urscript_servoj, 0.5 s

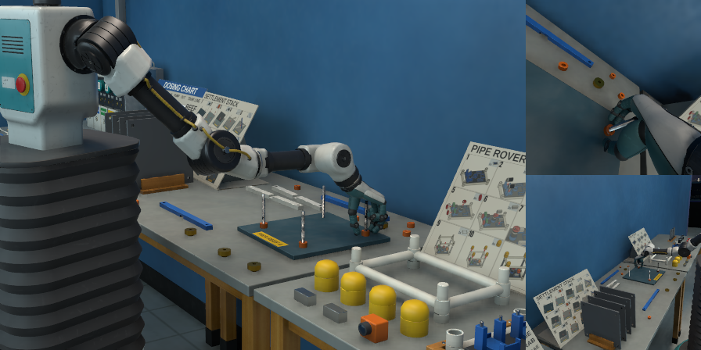R joints 35 20 51 7 -50 14, 595 -455 33, 0 0 -100, 92 -39 0, 32, tips 15 23 124, 24 70 125, 6 70 125, -10 41 66, -22 40 59. Torso joints 397. Base. Camera -1041 -1534 615, 74 64 -22, 66 -75 0
servoj([0.6035, 0.3431, 0.8904, 0.1309, -0.8787, 0.2437])
rq_move(169)
set_thumb([0.015, 0.023, 0.124])
set_index([0.024, 0.070, 0.125])
set_middle([0.006, 0.070, 0.125])
set_ring([-0.010, 0.041, 0.066])
set_little([-0.022, 0.040, 0.059])
set_torso([0.397])
set_base([0.000, 0.000, 0.0000])

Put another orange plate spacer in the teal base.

servoj([0.5926, 0.3935, 1.1766, 0.1652, -1.1548, 0.2652])
set_ring([-0.010, 0.040, 0.066])
set_little([-0.021, 0.039, 0.059])
set_base([0.000, 0.000, -0.0003])
